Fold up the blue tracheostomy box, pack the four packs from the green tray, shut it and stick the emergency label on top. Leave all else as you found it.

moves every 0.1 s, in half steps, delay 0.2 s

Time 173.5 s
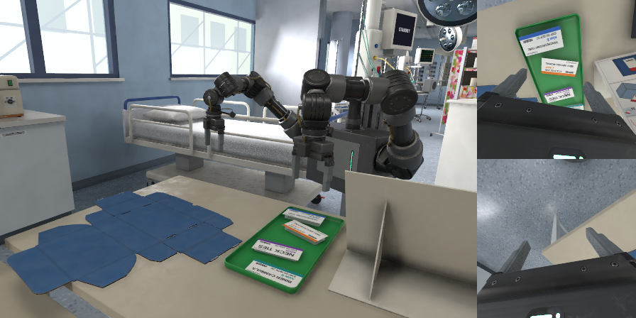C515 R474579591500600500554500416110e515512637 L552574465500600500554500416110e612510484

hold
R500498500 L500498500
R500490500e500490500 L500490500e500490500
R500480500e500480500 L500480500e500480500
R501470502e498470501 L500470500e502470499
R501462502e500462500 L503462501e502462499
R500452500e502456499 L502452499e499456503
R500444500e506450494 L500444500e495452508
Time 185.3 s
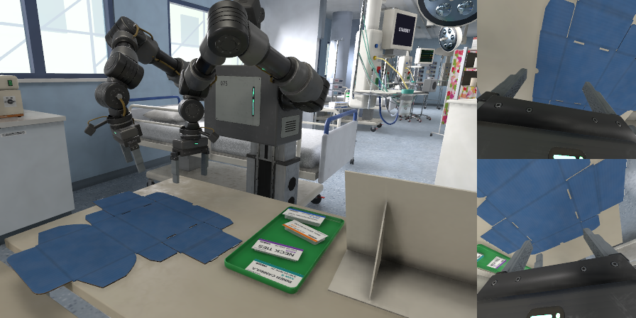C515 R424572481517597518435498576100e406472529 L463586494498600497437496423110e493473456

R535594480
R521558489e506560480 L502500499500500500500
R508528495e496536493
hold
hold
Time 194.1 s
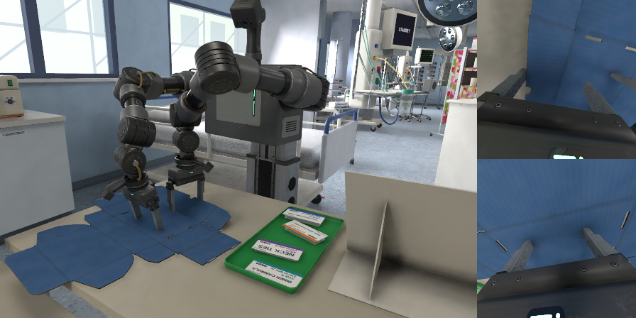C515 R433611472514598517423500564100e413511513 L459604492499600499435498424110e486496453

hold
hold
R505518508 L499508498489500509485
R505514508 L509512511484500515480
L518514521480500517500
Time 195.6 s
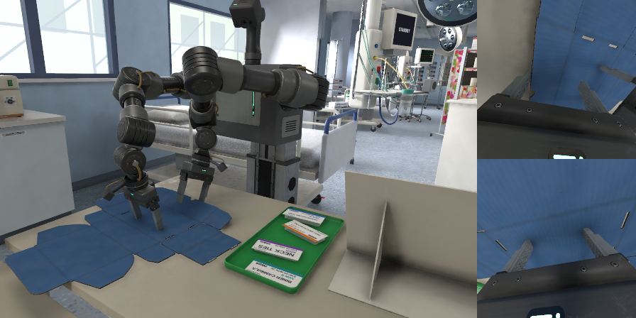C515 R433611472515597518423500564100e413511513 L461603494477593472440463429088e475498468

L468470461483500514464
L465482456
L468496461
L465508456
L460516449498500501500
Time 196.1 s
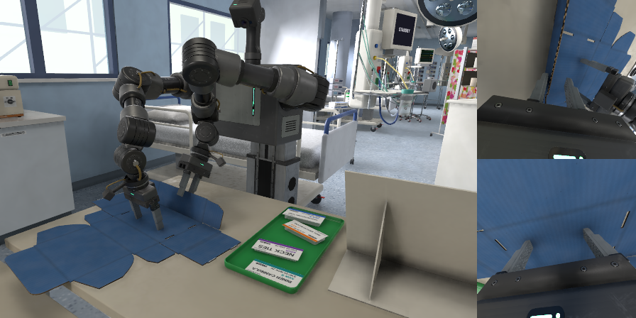C515 R433611472515597518423500564100e413511513 L457596489469587462444451433031e473492474

L457532444
L459542450
L474536467
L488516484
L502492499
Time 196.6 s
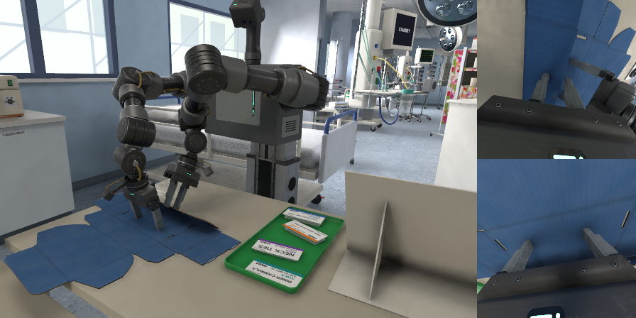C515 R433611472515597518423500564100e413511513 L448602479469587462444451433031e478497464

L514466515
L523454525
L532456534500500500500
L548462541509500492500
L566466543518500484500
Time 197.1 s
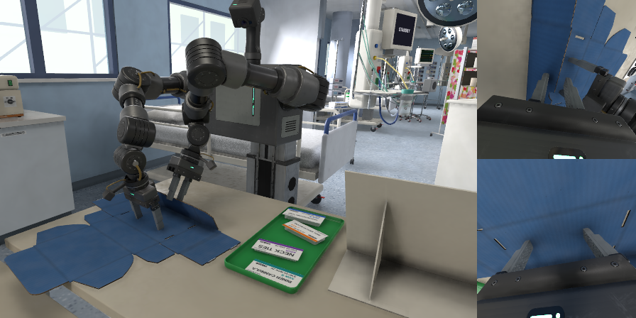C515 R434611473515597518423500564100e413511513 L451595482469587462444451433030e478493465

L583472530525500479500
L594480513526500478500
L597486495528500477500
L598494487527500476500
L595508482527500476500
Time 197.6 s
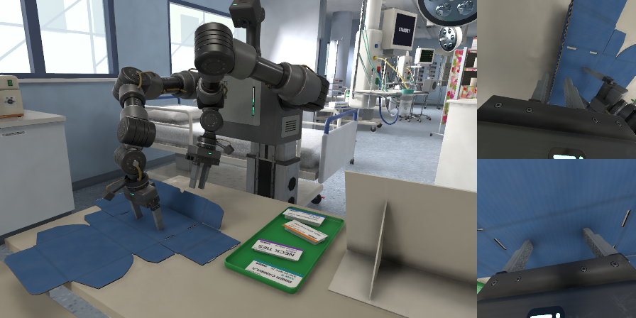C515 R434611473515597518423500564100e413511513 L470588490481595477439470427030e484485460

L588524482526500478500
L566550484521500482500
L542574487517500486500
L519590493509500492500
L506590494
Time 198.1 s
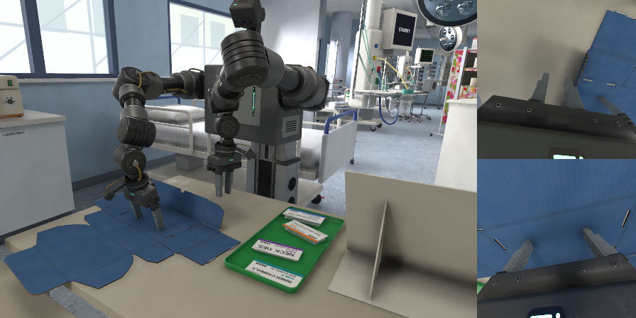C515 R434611473515597518423500564100e413511513 L490594486498600497435496424030e503491438

L501562497
hold
L499502498500500500500
hold
L499500498
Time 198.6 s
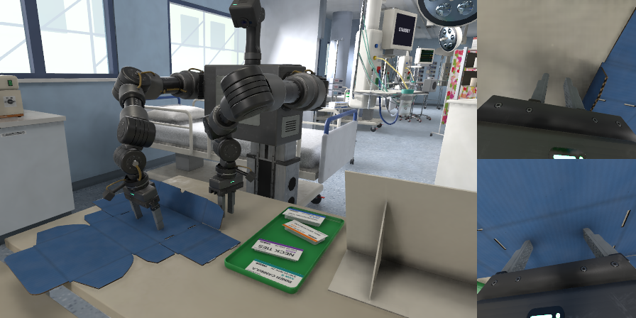C515 R434611473515597518423500564100e413511513 L492609485500600500436500424030e505509433

hold
hold
L500500500
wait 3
L489504457
L479506419500500500510
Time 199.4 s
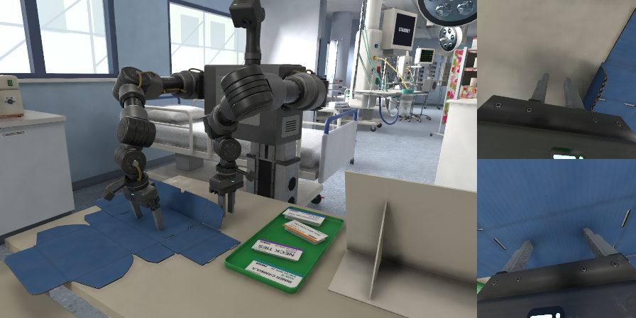C515 R434611473515597518423500564100e413511513 L492608485500600500436500424030e505509433

L473506413
L467502438500500500528
L460500467
L453500485500500500522
L449500506
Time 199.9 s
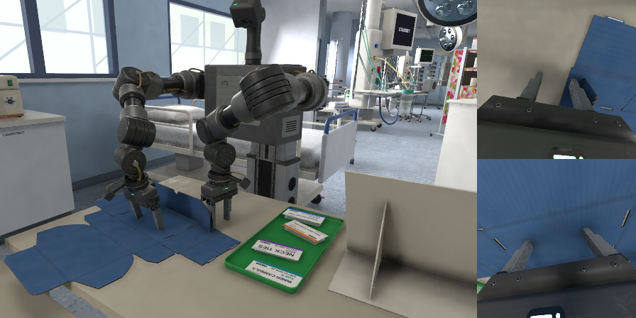C515 R434611473515597518423500564100e413511514 L486609470500600500435500424058e515508427

L448498519500500500508
L448486533
L450476541500500500496
L458472549
L466478548500500500464e455480534
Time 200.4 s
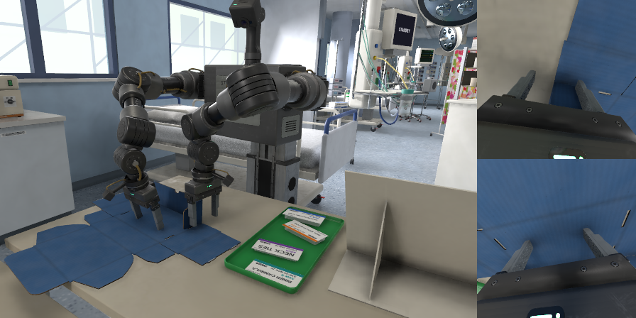C515 R434611473515597518423500564100e413511513 L474607474501600500435501424079e508508432

L476488532
L483496514500500500460
L487500501500500500490
L488502500500500500479
L488502500
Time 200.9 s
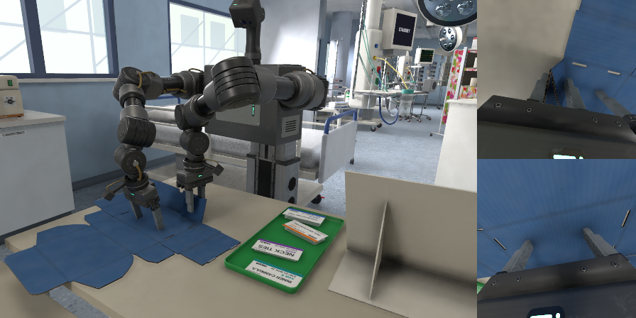C515 R434611473515597518423500564100e413511513 L468603482501600500436500423026e498504439

L488502500
hold
L496500498501500502527
L499496498
L500492500502500499540
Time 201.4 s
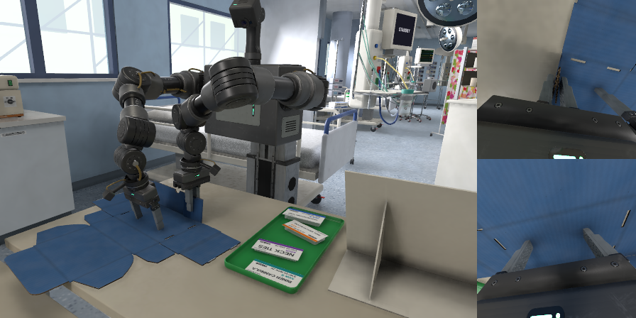C515 R434611473515597518423500563100e413511513 L465603482501600499436500423014e497505440

L500488500502500499540
L497482499502500499527
L497450499
R499510503 L494416499
R498492501 L478412488
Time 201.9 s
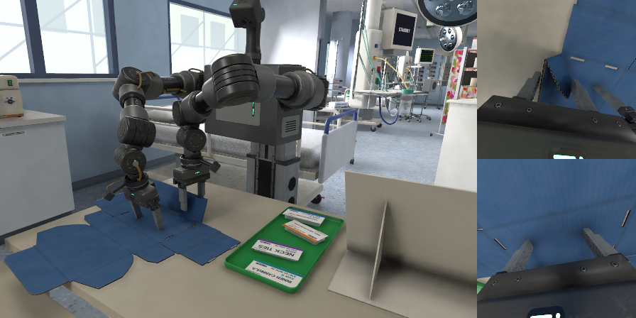C515 R434611473515597518423500563100e413511513 L465600482500600500436501423060e498503439

R494470502500504500487 L459436474500500500505e506444510
R486436516500528504500 L440468462
R479414537499556510474 L431492459500500500510
R477412560499572513500 L435520461
R481420574499576513487 L443540467498500501510
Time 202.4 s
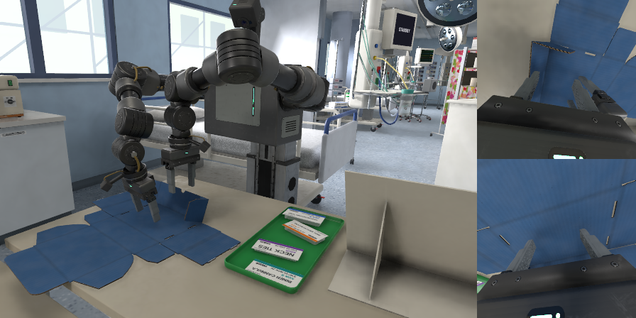C515 R432603475515597517431498573081e410507516 L456585476500600501436501423072e500490441

R492436588499576513500e420464582 L462564477
R504454599499576513487e433476576 L480580487500500500500
R513476606500574512500e445492566 L494586494
R518488610500576512487e461488554 L499584498
R521498610500576512500e474486541 L501568502
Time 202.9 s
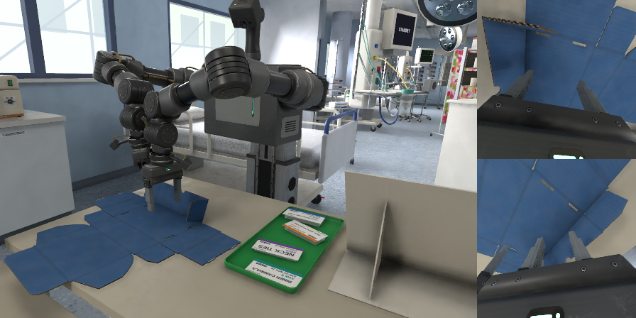C515 R430587495511599506490496599048e389497535 L446598470501600501436501423085e494499444

R522502609500576512495e484486527 L503550501
R523510606500574512500e498494508 L503536501
R520524599500570512500e511486488 L500532500
R513550584500546507500e513514480 L500520500
R504574562502520503500
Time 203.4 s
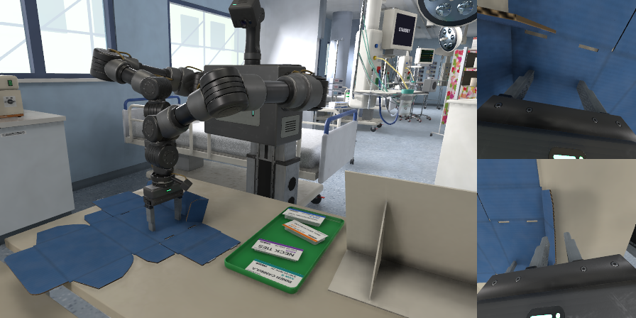C515 R435587522502600500552499585030e382494544 L446611470500600500436500423084e492510444

R498598537
R494598513
R497568502
hold
hold
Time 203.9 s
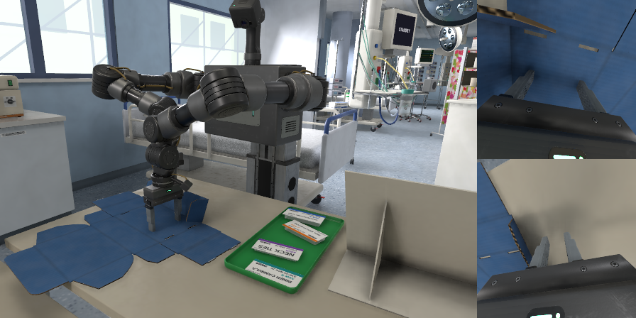C515 R436607533500600500564500577030e382509541 L446611470500600500436500423084e491510444

R499500498
hold
R476504489
R438506471
R419506459499500498510
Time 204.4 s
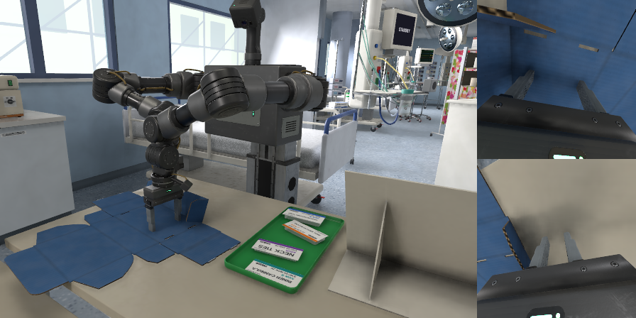C515 R435608533499600500564500577030e382512541 L446611470500600500436500423084e491511444

R431504456
R458502456500500500528e495488510
R483500451
R503500448500500500523
R521498448
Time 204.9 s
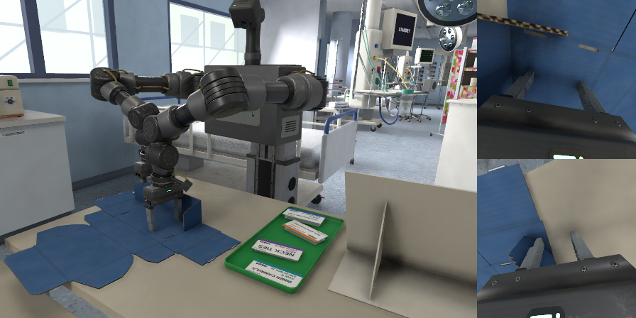C515 R421609524500600500564500577057e376511551 L446611470500600500436500423084e491511444

R535492454500500500509
R544480458
R552472462500500500495
R554474470
R546484480500500500464
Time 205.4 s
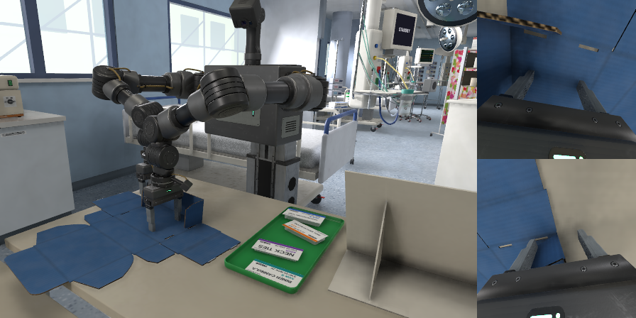C515 R429606512500600500564500577080e382509541 L446611470500600500436500423084e491510444

R525494484
R509498487500500500460
R501500487499500498464
R501502487
R501502487
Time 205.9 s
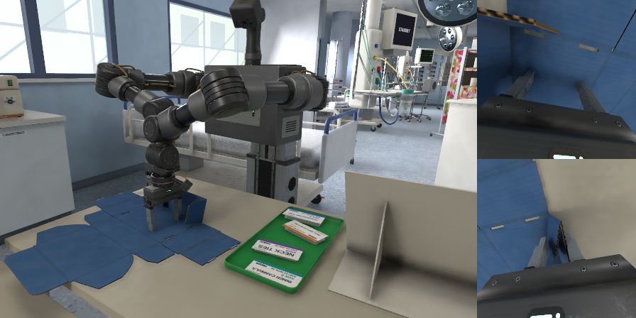C515 R437603508499600500564500577027e389507533 L446611470500600500436500423084e491511444

R505502490
hold
R506500494502500499534
R505496497
R502492499502500499540
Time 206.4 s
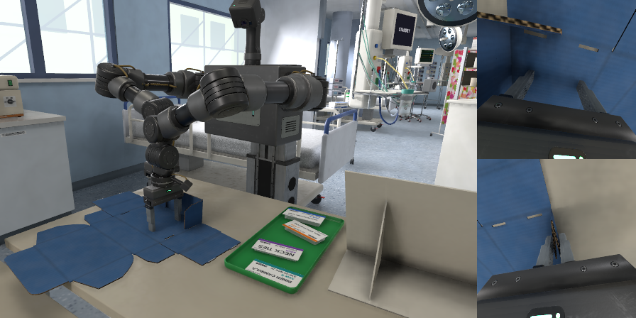C515 R436603506499600499565501576014e389507532 L446611470500600500436500423084e491510444

R497490499501500497530
R499468498e497466507
R501428497
R488410481500494500506 L500506500
R461428454500484500500 L500482500
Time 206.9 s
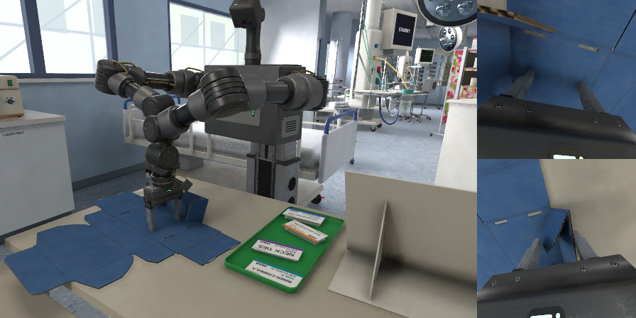C515 R437598506500600500565500576061e390504532 L446611470500600500436500423084e491510444

R435456432500464500507 L497458492
R428472428497440499500 L489436476
R430482438496422500506e495474515 L483430463
R429490453496416500500 L483430459
R425502465496414500506 L484442456500516500500e508450502
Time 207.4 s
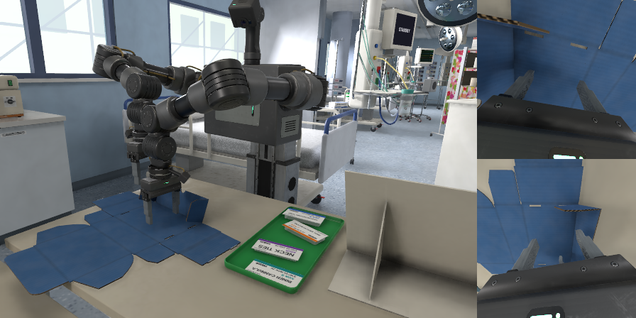C515 R425584493501600499539501592079e389492536 L445603467500600500436500423085e493505443

R424514475494414499500 L485462450499544503500
R423524483494414499505 L488476448499566503500
R424534489494412499500 L494482447499576503500
R429544493494412502500 L498484449500576504503
R435556499494416502500e490522506 L504488450500576504500
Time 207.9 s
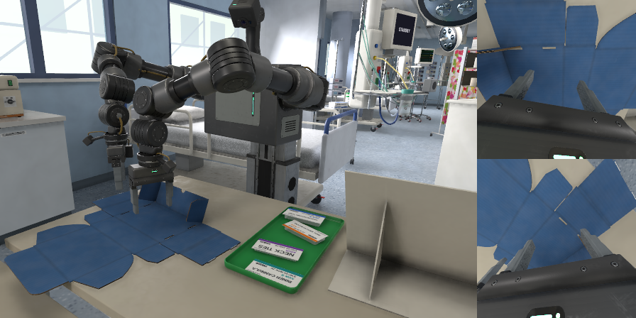C515 R407586486504600497466505594090e386490540 L441591456499600501415500447085e495495443

R442572499496434500500e488544500 L511494450500576504504e519476493
R456588498497464499500e488572496 L517504453499576506500e524488485
R473580498 L526514455499576506500e530506473
R487546499 L533526460500576504500e537526465
L538534464500576504500e535530466
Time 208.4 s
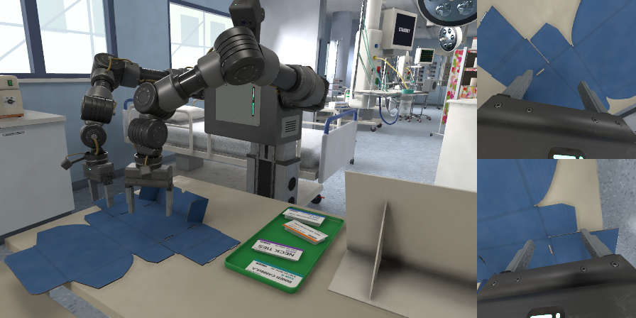C515 R393603485506600496423507564090e383500541 L443590443496600502401496511089e500489441

L542546469500574504500e532540468
L533556474499558503500e524542475
L520568480498530501500e513562480
L509558487e507558486
L503532493500500500500e505536492
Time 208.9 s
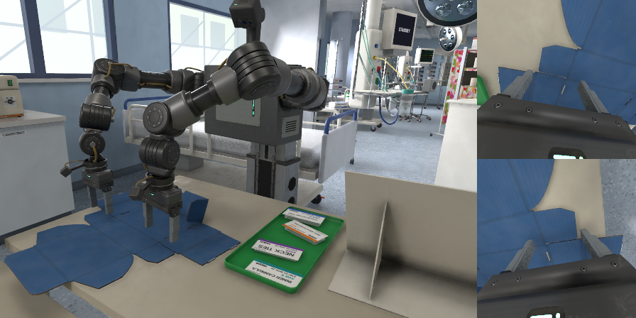C515 R392607485506600496423507564090e383504540 L452601435495600505423493563089e508497433

Le500508500
hold
hold
R503510501 L498510504
R506520498 L496520505
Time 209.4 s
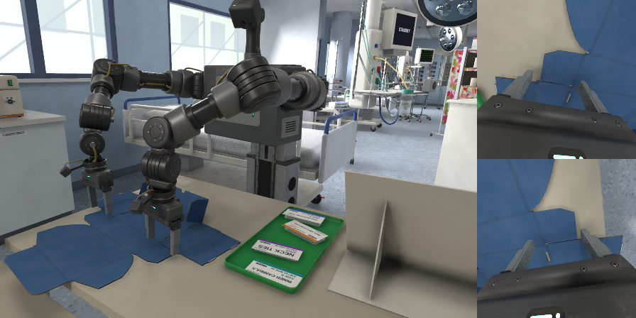C515 R392607485506600495424507564090e383504540 L453607434495600505424493564089e509505431

R506526498 L497526507
R505524497 L496522505499500503500
R508516495 L493514507
R512506490 L490506511
R512504490500500500500 L489506512
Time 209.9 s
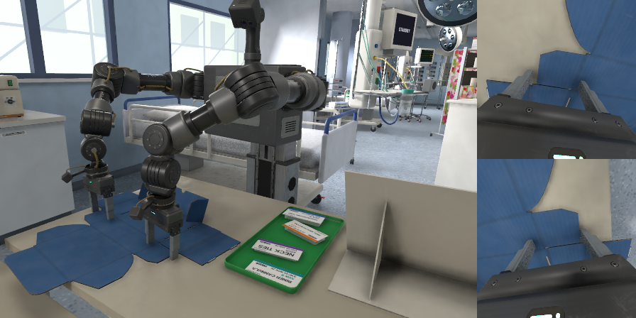C515 R393611484506600496424507564091e383507539 L452611435495600504424493564089e508508432

R509502492 L491504508
R506496494 L493498507
R507488496 L493490507
R508478495 L493478507
R510470494 L491470508
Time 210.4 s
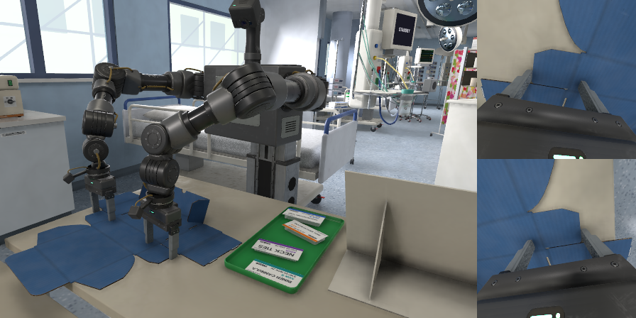C515 R394611483504600497424505564092e385508537 L451611436496600503423494564091e506508433

R512464490 L489464512
R512466490495500496500 L489466512
R501484497488500489500 L498486501510502512500
R489508509480500477500 L511508491520502523500
R488522510476500470500 L512522490526500529500
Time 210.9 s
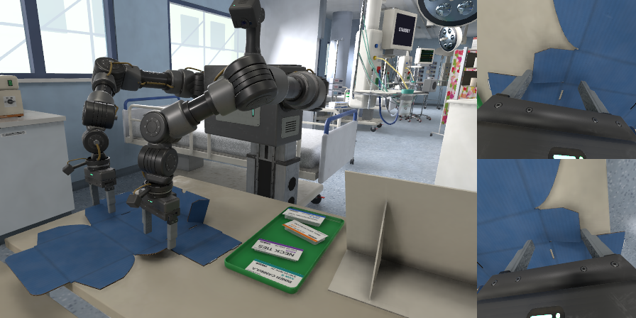C515 R395604483505600495424507565092e385503538 L450604437495600504424494564091e507504433

R493520504476500470500 L507520493526500529500
R505510497482500479500 L495508503518500521500
R513494491490500488500 L490494511510500512500
R514476489493500493500 L487476513505500508500
R514464489492498491475 L485466514508500509476
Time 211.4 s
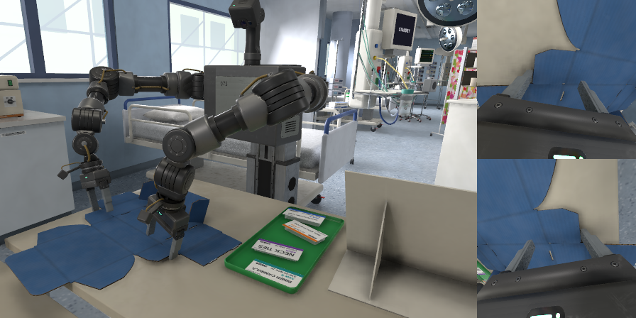C515 R393608484525595479428532561092e375510553 L451607435475595521428468561090e523511424

R514462489490498488500 L484462512511500514500
R517466486485500484500 L484466515514500517500
R521472482486500483500 L480470517514500517500
R530470473488500484478 L468470525514500515478
R535480470495500492500e507494486 L465480530507500507500e483494504
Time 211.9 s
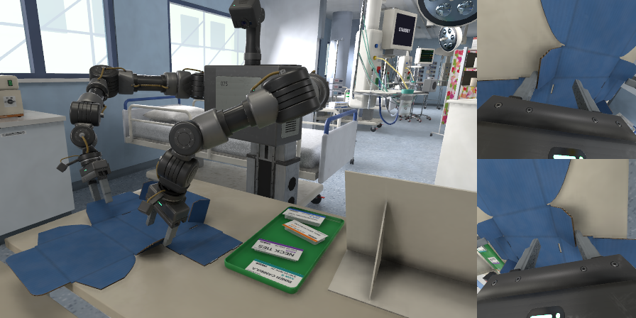C515 R396600482533590472431543558067e373509558 L449600437467590527431457558067e528510422

R537494472501500502500 L465494530499500498500e461492513
R539506468504500507500 L462506534493502493500e445494518
R539514465505500508500 L458514534493500493500e440502524
R541524464507500507500 L457524537493500493500
R539532468507500507500 L463532531495500492500
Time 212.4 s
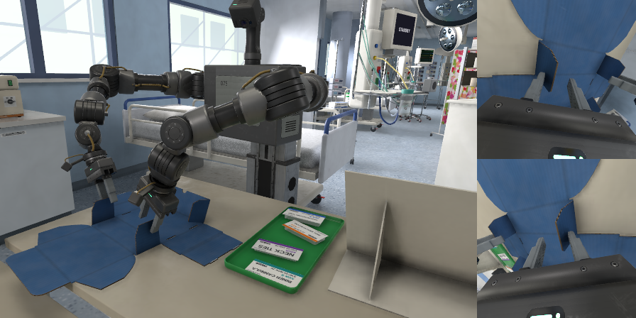C515 R405597474535589471432546557045e375508553 L440597445465589529432455558045e523509424

R530538476506500506500 L471538526496500493500
R520536483504500507500 L480538517495500496500
R511530491 L488530510496500498500
R507520496502500503500 L494520506498500497500
R503512498 L497512502
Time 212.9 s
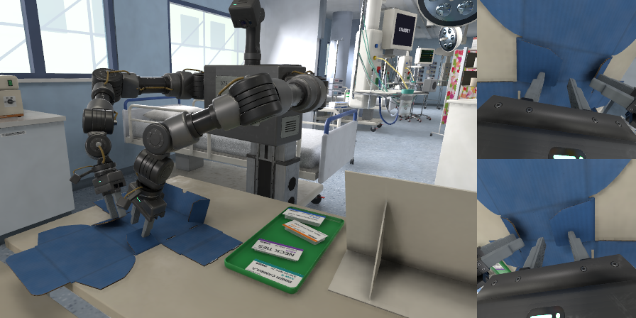C515 R412605468529592475429538560045e382512541 L432606451470592525430461560045e510513430

R500502500 L500502500
R496478505 L505480497
R488452510 L514452489
R468434528 L532434472
R454430544500500500516 L551430460498500501516
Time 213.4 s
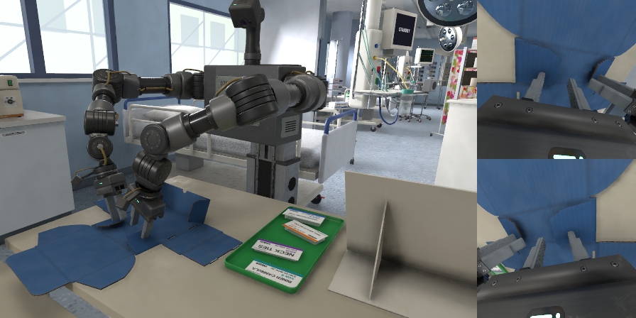C515 R412605468529593476429537560045e383512540 L432605451472593524429463560045e508513431

R453428549503500505500 L557428463495500496500
R463430550509500511533 L557432473491500489532e532432494
R458452565513500513500 L572454471489500483500e534438495
R448482586514500515522 L593482464489500483528e547458489
R442510599514500515500 L607506460488500484500e557480482
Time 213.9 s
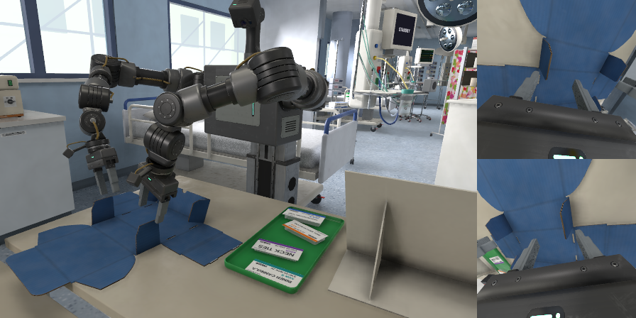C515 R402588479524595479427532561078e377499550 L445588443475595520428468561073e519500426

R448522600512500516508 L608522464488500484509e557488482
R459544600514500515500 L605546475488500484500e547504484
R473564595514500515500 L599566491488500484500
R488584586514500515500e488530515 L586582504488502484500
R496588576511500514500e489544509 L576588511489500486500
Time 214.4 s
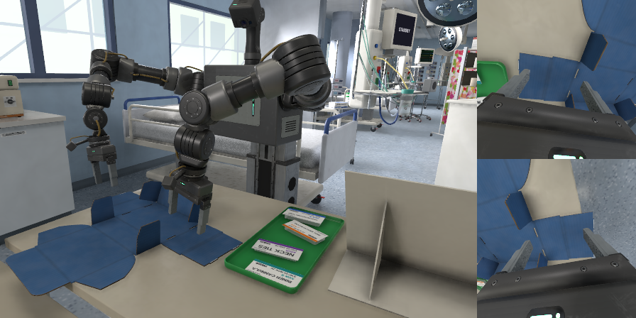C515 R390593503512599490425516564100e372494563 L470593435488599510424484563100e532494423

R501560547508500509500e494538502 L546560509494500490500
R501526521 L519526504
R501502502
hold
hold
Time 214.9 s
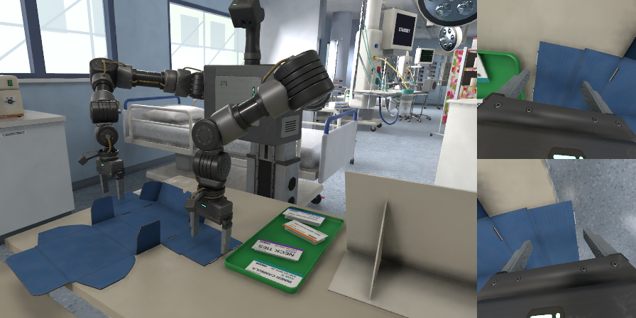C515 R390607515504600497424505565100e370502565 L483607437496600504424495564100e534502421

hold
R502510496 L498508501
R507520493 L498518501
R510526494 L501526502
R511524491498498501500e500526493 L498526501498500501500e501528497
R512516490e500526493 L493516507e497528499
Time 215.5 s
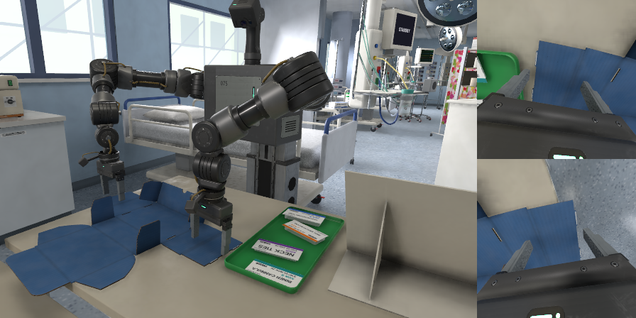C515 R390609515504600497424505565100e370504564 L483608437496600504424495564100e533503421

R516506488e502520492 L487506513e491518501
R512500490e502510492 L488504510e496514500
L489502509e496506500
R507494493499500498500 L491496508
R507488493 L491490508
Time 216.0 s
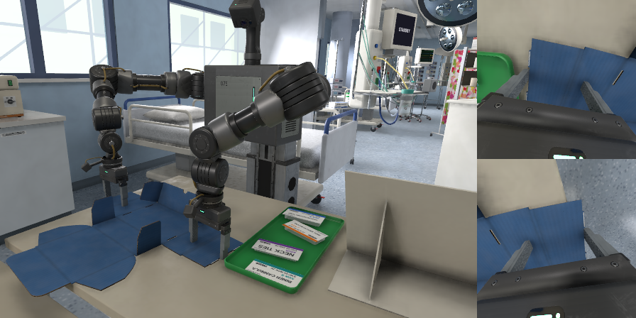C515 R393612513503600497423504564102e371509562 L482612438497600502424497564102e532508421

R510480494 L491482508
R510474494 L489474509
R512468490 L488468510
R515466486 L484466512
R518466484 L481464515
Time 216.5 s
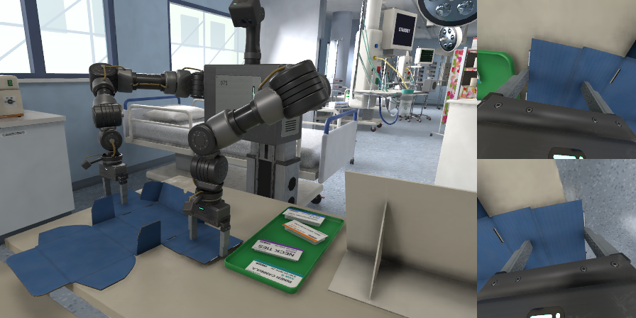C515 R393609513502600498424503564102e371507562 L482609438497600502423497564103e532506421

R521468482 L479464518
R523470480 L475468521
R526472478 L474474522
R530478476 L470478524
R530482473 L467482526
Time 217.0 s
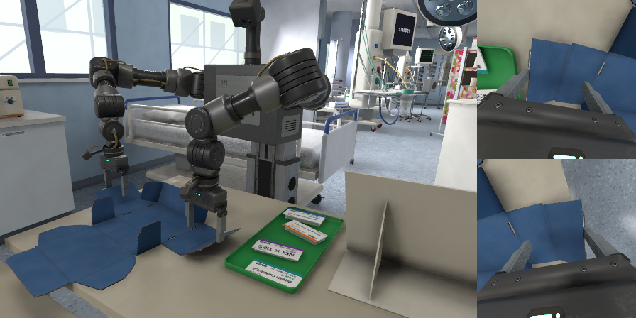C515 R395600511502600498424503565102e372501560 L479600440498600501423497564102e530500422

R524484478 L474484522
R523484480 L477484520
R519490488 L484488515
hold
R488506510 L512506490
